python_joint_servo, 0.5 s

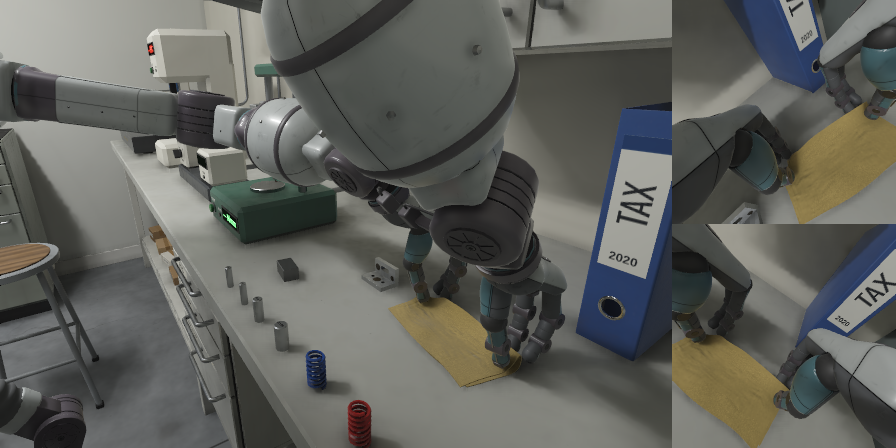R joints -12 129 -10 96 17 3 112, 699 -604 29, 1 2 -100, 100 0 1, 16, tips 21 39 153, 30 74 156, 6 76 155. L joints 106 -16 -91 65 44 -72 73, 724 -440 28, 0 -3 -100, -96 27 -1, 16, tips 21 -38 153, 30 -74 157, 6 -74 154. Torso joints 433. Camera 282 -866 372, 48 80 -35, 85 -52 -3
right.servo_j([-0.212, 2.249, -0.179, 1.670, 0.294, 0.058, 1.953])
right.gripper.move(0.016)
right.move_thumb(0.021, 0.039, 0.153)
right.move_index(0.030, 0.074, 0.156)
right.move_middle(0.006, 0.076, 0.155)
left.servo_j([1.844, -0.275, -1.595, 1.131, 0.763, -1.249, 1.269])
left.gripper.move(0.016)
left.move_thumb(0.021, -0.038, 0.153)
left.move_index(0.030, -0.074, 0.157)
left.move_middle(0.006, -0.074, 0.154)
torso.move(0.433)

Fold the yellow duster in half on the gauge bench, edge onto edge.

right.servo_j([-0.204, 2.269, -0.188, 1.663, 0.303, 0.076, 1.961])
right.gripper.move(0.044)
right.move_thumb(0.021, 0.026, 0.153)
right.move_index(0.030, 0.090, 0.155)
right.move_middle(0.006, 0.090, 0.155)
left.servo_j([1.853, -0.274, -1.583, 1.126, 0.771, -1.253, 1.255])
left.gripper.move(0.044)
left.move_thumb(0.021, -0.025, 0.153)
left.move_index(0.030, -0.090, 0.154)
left.move_middle(0.006, -0.089, 0.154)
